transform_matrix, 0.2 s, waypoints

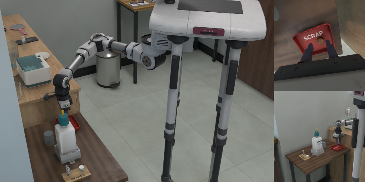R 682 190 57, 0 -1 -100, 55 -83 1, 40. Base. Camera 26 1685 1204, 15 -84 -53, -98 -18 1
matrix: 0.833 0.553 0.002 0.682 0.553 -0.833 -0.009 0.190 -0.004 0.009 -1.000 0.057; gripper: 0.040
base: 0.000 0.000 0.000

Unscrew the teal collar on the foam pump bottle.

matrix: 0.991 0.131 -0.002 0.675 0.131 -0.991 -0.009 0.206 -0.004 0.009 -1.000 0.098; gripper: 0.066
